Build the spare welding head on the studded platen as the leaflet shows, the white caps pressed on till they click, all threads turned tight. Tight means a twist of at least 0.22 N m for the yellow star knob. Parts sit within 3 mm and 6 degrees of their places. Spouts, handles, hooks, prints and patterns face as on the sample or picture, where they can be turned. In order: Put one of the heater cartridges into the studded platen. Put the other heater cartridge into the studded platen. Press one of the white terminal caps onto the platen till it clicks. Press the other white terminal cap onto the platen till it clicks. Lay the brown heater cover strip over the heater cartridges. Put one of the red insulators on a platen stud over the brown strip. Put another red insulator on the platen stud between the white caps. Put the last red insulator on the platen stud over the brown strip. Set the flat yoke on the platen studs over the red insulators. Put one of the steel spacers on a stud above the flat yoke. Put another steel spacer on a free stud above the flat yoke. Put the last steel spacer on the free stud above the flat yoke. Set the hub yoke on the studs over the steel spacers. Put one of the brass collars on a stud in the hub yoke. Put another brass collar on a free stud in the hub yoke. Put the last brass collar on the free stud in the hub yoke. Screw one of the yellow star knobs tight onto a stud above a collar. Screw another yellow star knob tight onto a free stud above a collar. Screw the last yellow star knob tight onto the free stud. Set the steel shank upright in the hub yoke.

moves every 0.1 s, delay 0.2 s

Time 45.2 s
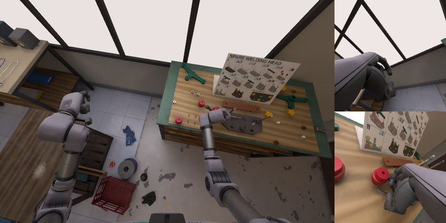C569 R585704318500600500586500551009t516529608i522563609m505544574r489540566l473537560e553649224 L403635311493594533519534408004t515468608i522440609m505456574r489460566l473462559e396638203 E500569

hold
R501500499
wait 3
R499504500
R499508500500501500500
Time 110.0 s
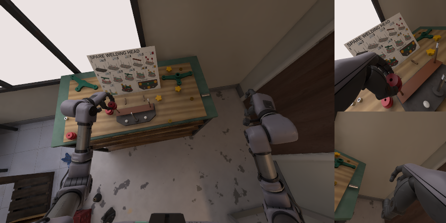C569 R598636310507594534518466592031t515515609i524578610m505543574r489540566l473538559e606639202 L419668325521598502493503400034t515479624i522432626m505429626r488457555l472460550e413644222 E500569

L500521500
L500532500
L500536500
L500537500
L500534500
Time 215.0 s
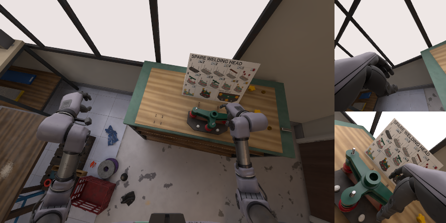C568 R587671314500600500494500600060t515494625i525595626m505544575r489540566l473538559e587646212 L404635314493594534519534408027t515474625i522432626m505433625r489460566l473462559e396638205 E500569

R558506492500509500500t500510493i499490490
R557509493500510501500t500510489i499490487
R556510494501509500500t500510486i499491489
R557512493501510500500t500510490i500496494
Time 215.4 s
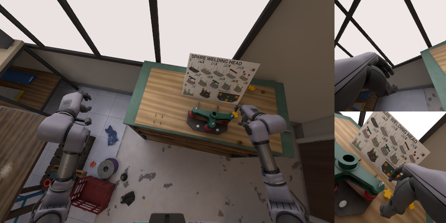C568 R609673311500600499506501600038t515509618i524581616m505544575r489540566l473538559e610632206 L404635314493594534519534408027t515474625i522432626m505433625r489460566l473462559e396638205 E500569

R556514493500510500500t500504495i500496498
R556516493500510499500t500504499i500497500
R556516493500510499500i500499500
R555518493500510499500t501507499i500497499m500500499r500500499l500500499
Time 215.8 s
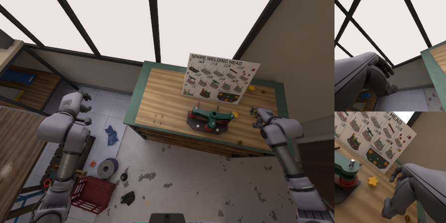C569 R632678309499600500519500598027t515517609i523574610m505544575r489540566l473538559e622621203 L404635314493594534519534408027t515474625i522432626m505433625r489460566l473462559e396638205 E500569

R556519493500510499500t500502500i500499500r500501500l500500501
R554521494500510500500t500502499i500497499r500500499l500499500
R552523494500510500500t500504498i500494498m500500497r500500498l500500498
R549527494500509499500t500499500i500500501m500500501r500499500l500500499
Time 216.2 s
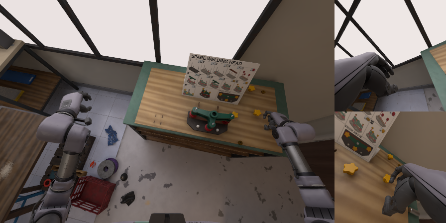C568 R655686306499600500533501594022t516521609i523572609m505544574r489540566l473537560e623619207 L404635314493594534519534408027t515474625i522432626m505433625r489460566l473462559e396638205 E500569

R546531494500508499500i500502501m500500501r500500501l500500501
R537533496500506499500
R522531498l500500501
R509524500
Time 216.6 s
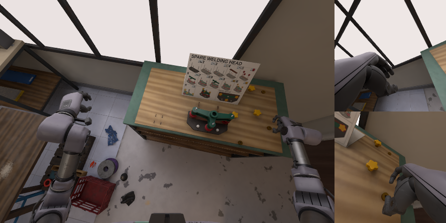C569 R674697303499600500543500590022t516521608i523572610m505544574r489540566l473537560e619623219 L404635314493594534519534408027t515474625i522432626m505433625r489460566l473462559e396638205 E500569

R501512501
R500504501
hold
hold
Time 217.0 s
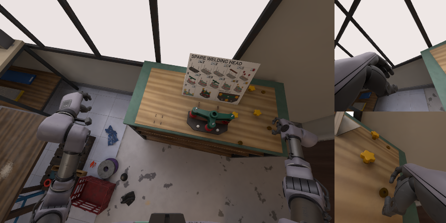C568 R677704303500600500544500590022t516520609i523572610m505544574r489540566l473537560e616625226 L404635314493594534519534408027t515474625i522432626m505433625r489460566l473462559e396638205 E500569

R499504500
R499509500
R499515500
R500518501
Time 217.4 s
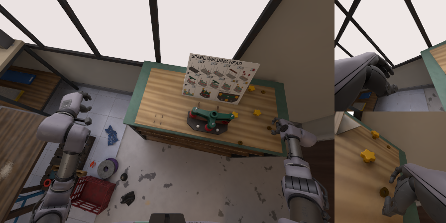C568 R676705303500600500544500590022t516520609i523572610m505544574r489540566l473537560e615625227 L404635314493594534519534408027t515474625i522432626m505433625r489460566l473462559e396638205 E500569

R500515501
R499509501t500502500i500498500
R500505499t500506500i500495500
hold
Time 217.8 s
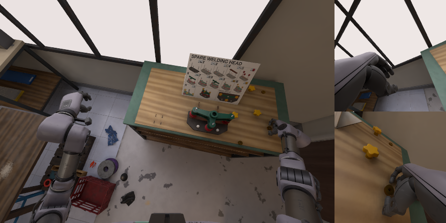C568 R676711304500600500544500590022t516521609i523572610m505544574r489540566l473537560e612625234 L404635314493594534519534408027t515474625i522432626m505433625r489460566l473462559e396638205 E500569

Rt500504500i500495500
Ri500495500
hold
Rt500501500i500496500
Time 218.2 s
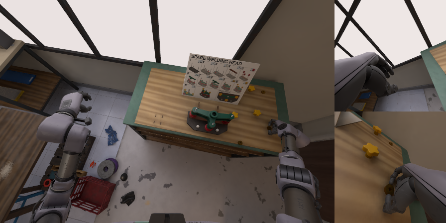C568 R676711304500600500544500590015t516525608i523567609m505544574r489540566l473537560e612625235 L404635314493594534519534408027t515474625i522432626m505433625r489460566l473462559e396638205 E500569

Ri500501500
Ri500498499
Rt500503499i500496499m500500497r500500497l500500498
Rt500505499i499494498
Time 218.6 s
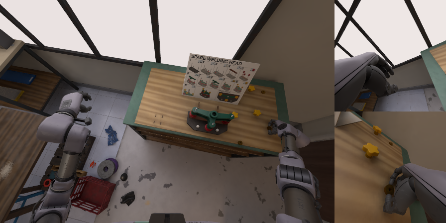C568 R676711304500600500544500590014t516526608i523565609m505544574r489540566l473537560e612625235 L404635314493594534519534408027t515474625i522432626m505433625r489460566l473462559e396638205 E500569

Rm500500497r500500497l500500497
Rt500506499i499494498m500500497r500500497
Rm500500497r500500497l500500498
Rm500500497l500500498
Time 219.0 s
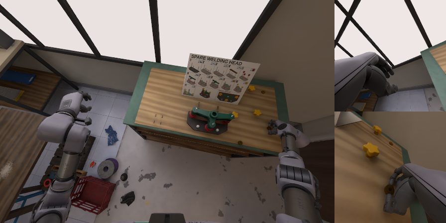C568 R676711303500600500544500590012t516526608i522563609m505544571r489540562l473537557e612625235 L404635314493594534519534408027t515474625i522432626m505433625r489460566l473462559e396638205 E500569

Rt501507499i500494498m500500497r500500497l500500498
hold
Rm500500497r500501497l500501498
hold
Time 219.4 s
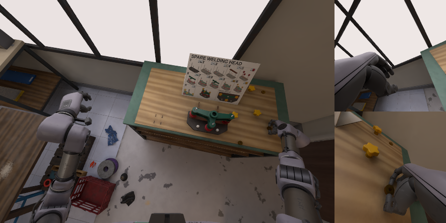C568 R676711304500600500544500590012t516526608i522563609m505544567r489540559l473537554e612625235 L404635314493594534519534408027t515474625i522432626m505433625r489460566l473462559e396638205 E500569

Rm500500497l500501498
R499501499m500501498r500501499l500501498
R499494499
R498483500
R495468501500499500500
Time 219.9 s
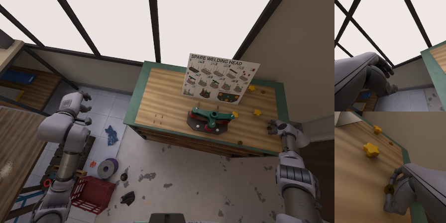C568 R676711303500600500544500590012t516527608i522564609m505544563r488542557l473539552e612625233 L404635314493594534519534408027t515474625i522432626m505433625r489460566l473462559e396638205 E500569

R489457502500497500500t501506498i500493497r500501499l500501499
R477454504500494500500
R466456506500491500500
R458462507500488501500
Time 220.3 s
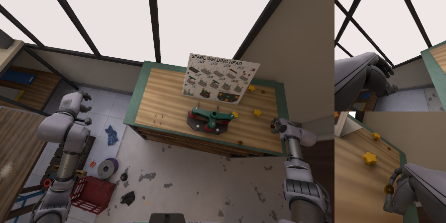C568 R673697304501600499541500591012t516527608i522564610m505545563r488543556l472540551e620623217 L404635314493594534519534408027t515474625i522432626m505433625r489460566l473462559e396638205 E500569

R453466508500486501500
R449471509500486501500
R446475509500486501500
R446479509500486501500
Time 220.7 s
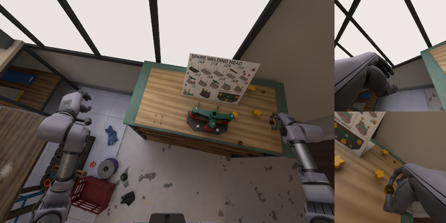C568 R656682307501600500526500597012t516527608i522564610m505545563r488543555l472540550e626615206 L404635314493594534519534408027t515474625i522432626m505433625r489460566l473462559e396638205 E500569

R446481510500486501500
R444484510500486501500
R443486510500486501500
R443488510500486501500
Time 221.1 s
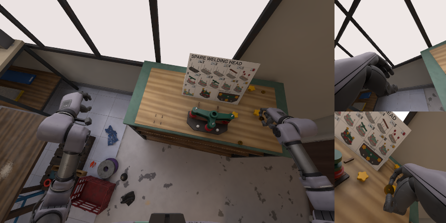C568 R633674310501600500507500600012t516527608i522564610m505545563r488543555l472540550e625617205 L404635314493594534519534408027t515474625i522432626m505433625r489460566l473462559e396638205 E500569

R444489511500486501500
R442490511500486501500
R442492511500486500500
R443494510500486500500
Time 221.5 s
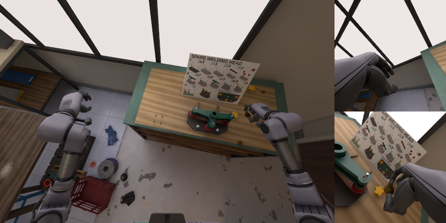C568 R610669314501600500487500599012t516527608i522564610m505545563r488543555l472540550e614629210 L404635314493594534519534408027t515474625i522432626m505433625r489460566l473462559e396638205 E500569

R442495510500486501500
R443496510500487501500
R444497510500487500500
R442499510499486500500
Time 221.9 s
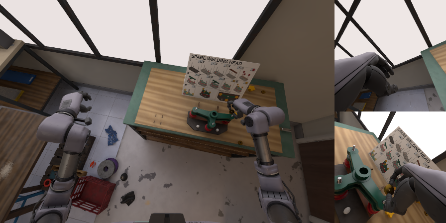C568 R587667318500600500468500595012t516527608i522564610m505545563r488543555l472540550e592643219 L404635314493594534519534408027t515474625i522432626m505433625r489460566l473462559e396638205 E500569

R442501510499487500500
R443502510500489500500
R443503510500490500500
R449506509499493500500
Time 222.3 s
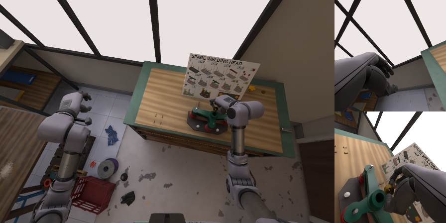C568 R563666322500600500451500587012t516527608i522564609m505545563r488543555l472540550e564649229 L404635314493594534519534408027t515474625i522432626m505433625r489460566l473462559e396638205 E500569

R460509507500496500500
R476511504
R491510501
R499506500
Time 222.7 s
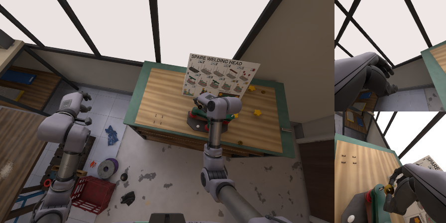C568 R544669325500600500444500583012t516527608i522564610m505545563r488543555l472540550e545648232 L404635314493594534519534408027t515474625i522432626m505433625r489460566l473462559e396638205 E500569

hold
hold
hold
R501500501
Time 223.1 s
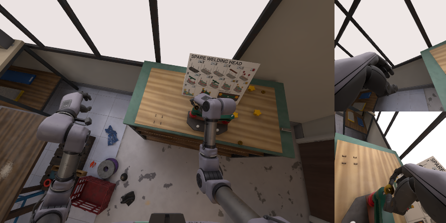C568 R543671325500600500444500583012t516527608i522564610m505545563r488543555l472540550e544648232 L404635314493594534519534408027t515474625i522432626m505433625r489460566l473462559e396638205 E500569

R501501501
R501503501
R500505500
R500505500
R500504500
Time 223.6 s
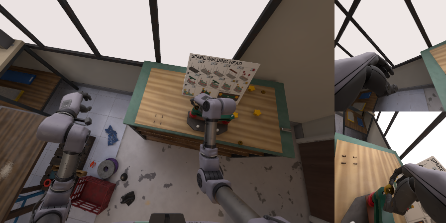C568 R543672325500600500444500583012t516527608i522564610m505545563r488543555l472540550e545648232 L404635314493594534519534408027t515474625i522432626m505433625r489460566l473462559e396638205 E500569

hold
hold
hold
R500506500
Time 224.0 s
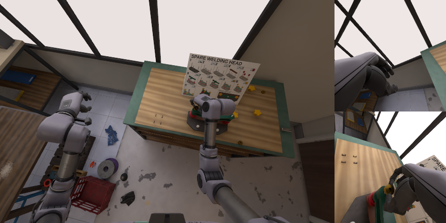C568 R543673325500600500444500583012t516527608i522564610m505545563r488543555l472540550e545648231 L404635314493594534519534408027t515474625i522432626m505433625r489460566l473462559e396638205 E500569

R500511500
R501512500
R501508500
hold
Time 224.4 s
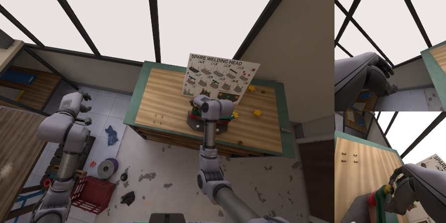C568 R543677325500600500444500583012t516527608i522564609m505545563r488543555l472540550e545648231 L404635314493594534519534408027t515474625i522432626m505433625r489460566l473462559e396638205 E500569

R500502500
hold
hold
Rt501505498i500495498
R500500500500501500500t500502499i500498499
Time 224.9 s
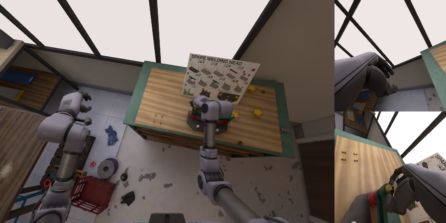C568 R543678325500600500444500583012t516527608i522564610m505545563r488543555l472540550e546648230 L404635314493594534519534408027t515474625i522432626m505433625r489460566l473462559e396638205 E500569

Rt500499500i500501500
R500498500500500500500
R500493500t500499500i500501500
R502486499500499500500t500499500i500501500
R511479494t500497500i500504500m500500501r500499501l500500501
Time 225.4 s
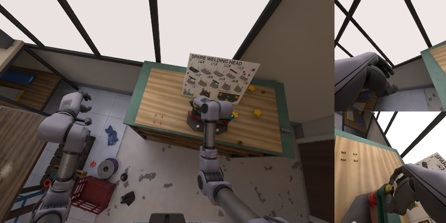C568 R543677325500600500444500583014t515526608i523565610m505545563r488543555l472540550e545648230 L404635314493594534519534408027t515474625i522432626m505433625r489460566l473462559e396638205 E500569

R523476486500497500500t500499500i500502500m500499505r500499505l500499504
R537480478499494500500t500496500i500505500m500498507r500499505
R546487473499490500500t500496500i500505500m500499507r500499505l500499504
R550493470500488500500t500497500m500500506r500499505l500499505
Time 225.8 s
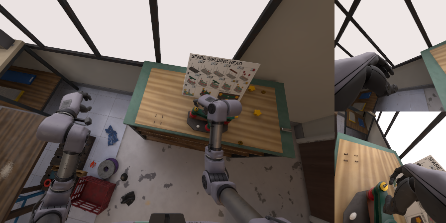C568 R552668320501600500441500581017t515523608i523568610m505543567r488542559l473539554e556649229 L404635314493594534519534408027t515474625i522432626m505433625r489460566l473462559e396638205 E500569

R551496468500486501500r500499505
R551499468499486501500r500499504l500499503
R551502469499485501500m500500501l500499502
R551505469500485501500m500500501
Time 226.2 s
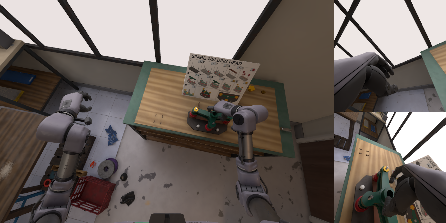C568 R572666308501600500427500569022t515520608i523573610m505543573r489540565l473538558e594643217 L404635314493594534519534408027t515474625i522432626m505433625r489460566l473462559e396637205 E500569

R551508469500486501500
R550512470500486501500
R548516472499486501500
R548521472500486500500
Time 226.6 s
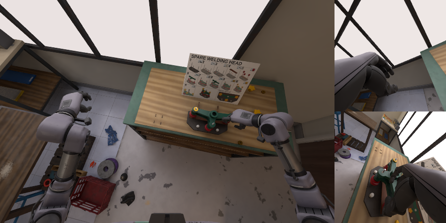C569 R592669296500600500415500552022t515520608i523573610m505543574r489540566l473537560e626615206 L404635314493594534519534408027t515474625i522432626m505433625r489460566l473462559e396637205 E500569

R546526473500486500500
R541533475500486500500
R534539479499486500500
R527546483499488500500
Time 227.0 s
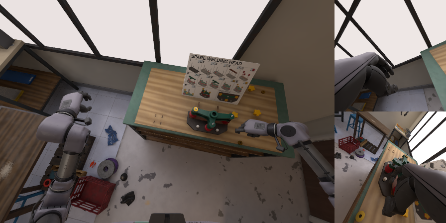C568 R611680285500600500406500534022t515520608i523573610m505543574r489540566l473537560e633603204 L404635314493594534519534408027t515474625i522432626m505433625r489460566l473462559e396638205 E500569

R520550487500490500500
R510545493500493500500
R503535497
R500520500
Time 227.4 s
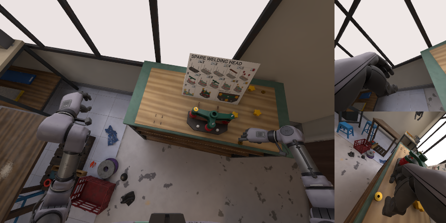C568 R620698280499600500402499521022t515520608i523573610m505543574r489540566l473537560e623619207 L404635314493594534519534408027t515474625i522432626m505433625r489460566l473462559e396638205 E500569

hold
hold
hold
R499505500
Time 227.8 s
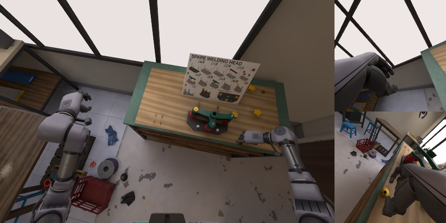C568 R620703279500600500402500520022t515520608i523573610m505543574r489540566l473537560e620623209 L404635314493594534519534408027t515474625i522432626m505433625r489460566l473462559e396638205 E500569

R499510500
R499515501
R500517501500500499500
R500515500
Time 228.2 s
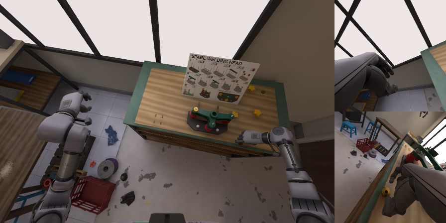C568 R620707280500600500402500520022t515520608i523573610m505543574r489540566l473537560e617626210 L404635314493594534519534408027t515474625i522432626m505433625r489460566l473462559e396638205 E500569

R500509500t500502500i500498500
R501504500t500505500i499495500
R501502500
R501502500i499495500
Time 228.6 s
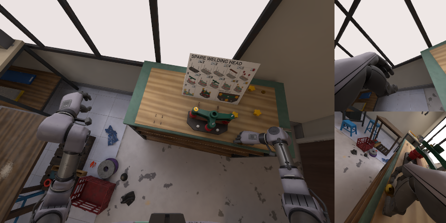C568 R620711280500600500402500519020t515522608i523571609m505543574r489540566l473537560e615628212 L404635314493594534519534408027t515474625i522432626m505433625r489460566l473462559e396638205 E500569

Ri499495500
Rt500501500
Rt500502500i500496500
Rt500502500i500496500
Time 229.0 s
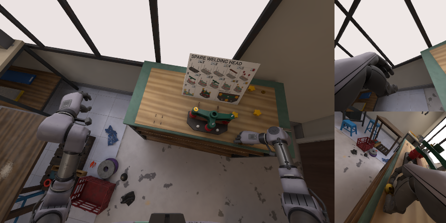C568 R620711280500600500402500520014t516525608i523566609m505543574r489540566l473537560e614628213 L404635314493594534519534408027t515474625i522432626m505433625r489460566l473462559e396638205 E500569

Rt500503500i500496500
Rt500499500i500499500
Rt500502499i500498499m500500499r500500499l500500499
R500500499t501505498i500496498m500500497r500500497l500500497
R499494499t501506498i500495498
R498484501t501507499i500494498m500500497r500500497
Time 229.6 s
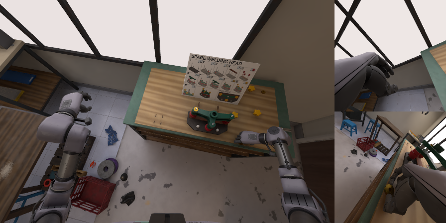C568 R620711280501600500402501519012t516526608i522564609m505543574r489540565l473537559e614628213 L404635314493594534519534408027t515474625i522432626m505433625r489460566l473462559e396638205 E500569

R493471504m500500497r500500497l500500498
R485461507t500506499i499493498m500500497l500500498
R474457511m500500497r500500497l500500498
R467457514m500500497r500501497l500500498
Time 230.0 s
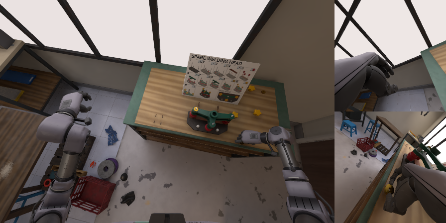C568 R618703281501600500402501520011t516528608i522564609m505544570r489540561l473537556e620623208 L404635314493594534519534408027t515474625i522432626m505433625r489460566l473462559e396638205 E500569

R462460516
R460461517m500500497r500501498l500501498
R458463518
R457466519m500501497r500501498l500501498
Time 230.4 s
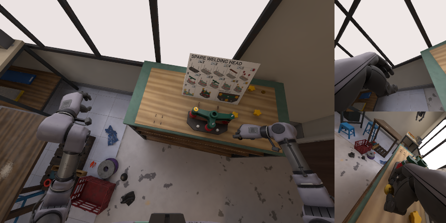C568 R605686286501600500402501519011t515528608i522563610m505544566r488541558l473537554e623619207 L404635314493594534519534408027t515474625i522432626m505433625r489460566l473462559e396638205 E500569

R456469519
R453471520
R451475521500499500500t502506498r500501499l500501499
R452482520
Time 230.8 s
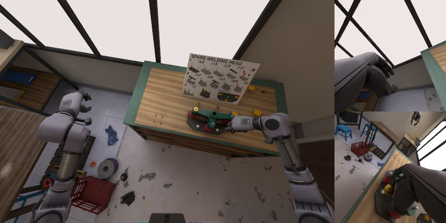C568 R587672294501600500402501520011t515528608i522563610m505545563r488542556l473538552e615628213 L404635314493594534519534408027t515474625i522432626m505433625r489460566l473462559e396638205 E500569

R458495518
R468508513
R484514507
R495512502
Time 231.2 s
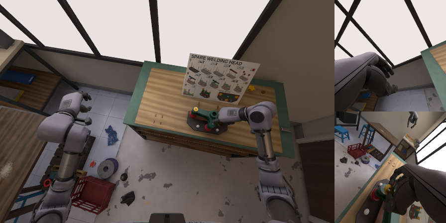C568 R568667301501600500402501519011t516527608i522563610m505545563r488543555l472539551e593642223 L404635314493594534519534408027t515474625i522432626m505433625r489460566l473462559e396638205 E500569

R500507500
hold
hold
hold
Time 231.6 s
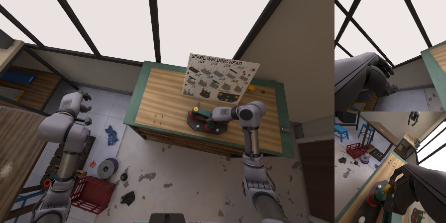C568 R566671302501600500402501519011t516527608i522563610m505545563r488543555l472539551e589644223 L404635314493594534519534408027t515474625i522432626m505433625r489460566l473462559e396638205 E500569

R501501501
R501502501
R500504501
R500505500
R500505500
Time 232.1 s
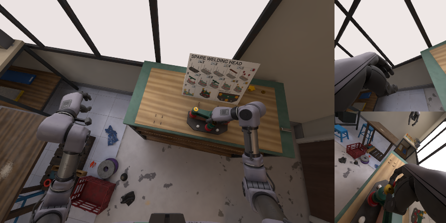C568 R566672303501600500402501519011t516527608i522563610m505545563r488543555l472539551e589644224 L404635314493594534519534408027t515474625i522432626m505433625r489460566l473462559e396638205 E500569

R500503500
hold
hold
hold
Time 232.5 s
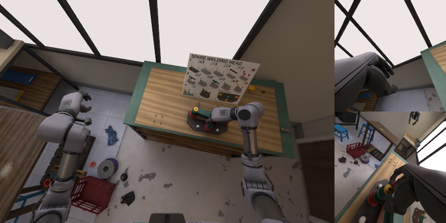C568 R566674303501600500402501519011t516527608i522563610m505545563r488543555l472539551e588644223 L404635314493594534519534408027t515474625i522432626m505433625r489460566l473462559e396638205 E500569

R500506500
R500511500
R500512500
R500509501
hold
